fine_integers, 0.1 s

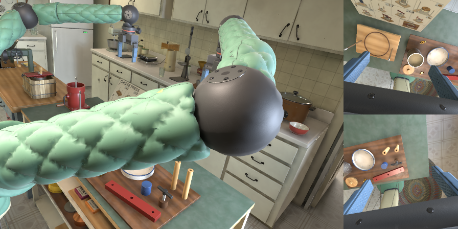R 743 -384 510, 0 1 -100, 0 -100 -1, 110. L 824 228 487, 0 1 -100, 0 -100 -1, 110. Base. Camera 46 -759 749, 71 57 -41, 67 -73 15
74274,-38368,51037,-31355,39,43,11000,82359,22767,48700,-31270,16,7,11000,0,0,0

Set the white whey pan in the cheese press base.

74384,-37046,51409,-31463,-2,39,11000,82482,24106,48489,-31373,-24,6,11000,-1243,-4773,461
